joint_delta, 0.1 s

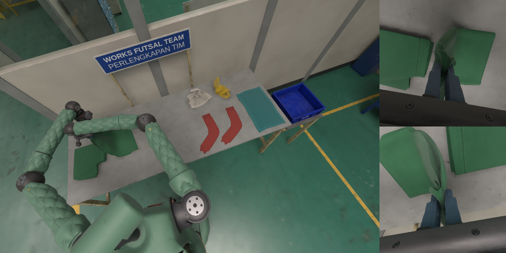R joints 90 -9 -93 66 81 -85 78, 810 358 1080, 17 0 -98, 3 100 0, 9. L joints 87 42 -87 74 88 -93 -150, 942 352 1080, -5 0 -100, -4 -100 0, 9. Torso joints 770. Base. Camera 45 -275 2160, 46 -8 -88, -33 -94 -9

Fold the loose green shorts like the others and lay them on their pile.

R500496499497499499502496 L499503501502500502497496 B496515499
